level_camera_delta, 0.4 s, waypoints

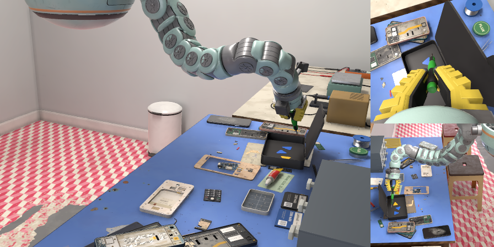R 304 338 1059, 35 77 54, 84 -1 -54, 6. Camera 472, 1 33 94, 100 -3 0

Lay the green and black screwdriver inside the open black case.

R502506503500500500494
